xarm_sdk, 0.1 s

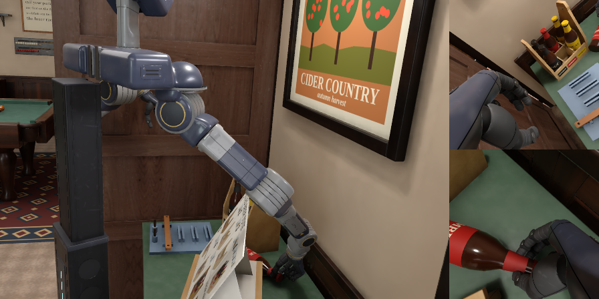R 455 -241 34, -43 43 -79, 89 6 -45, 18, tips 15 32 123, 23 66 125, 6 65 124, -10 40 61, -21 40 55. L 303 362 443, 0 -1 -100, -87 50 0, 31, tips 15 -24 125, 24 -70 125, 7 -70 125, -10 -40 66, -22 -39 59. Base. Camera -406 -1053 788, 58 77 -27, 81 -59 6
right.set_servo_cartesian([455.2, -240.9, 33.8, -150.3, -23.8, 80.7])
right.set_gripper_position(161)
right.move_thumb(15.0, 32.2, 123.3)
right.move_index(22.9, 65.9, 124.8)
right.move_middle(5.7, 64.7, 124.5)
right.move_ring(-9.7, 40.1, 60.7)
right.move_little(-20.8, 39.9, 54.8)
left.set_servo_cartesian([303.4, 361.8, 443.0, -179.8, -0.5, -119.9])
left.set_gripper_position(277)
left.move_thumb(14.8, -23.7, 124.6)
left.move_index(23.6, -70.0, 125.3)
left.move_middle(6.8, -69.9, 124.8)
left.move_ring(-9.9, -40.4, 66.0)
left.move_little(-21.5, -38.7, 59.4)
base.move(0.0, 0.0, 0.0)

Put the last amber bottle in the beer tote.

right.set_servo_cartesian([455.1, -240.8, 35.1, -150.2, -23.3, 81.2])
right.set_gripper_position(31)
right.move_thumb(20.5, 70.9, 103.2)
right.move_index(20.8, 42.0, 115.8)
right.move_middle(5.1, 44.9, 115.2)
right.move_ring(-9.8, 40.1, 58.5)
right.move_little(-20.8, 39.9, 52.9)
left.set_servo_cartesian([303.4, 361.8, 442.9, -179.8, -0.5, -119.9])
left.set_gripper_position(275)
left.move_thumb(14.7, -23.9, 124.6)
left.move_middle(6.6, -69.0, 125.0)
left.move_ring(-9.9, -40.5, 66.1)
left.move_little(-21.3, -38.7, 59.4)
base.move(-0.1, 0.0, 0.0)
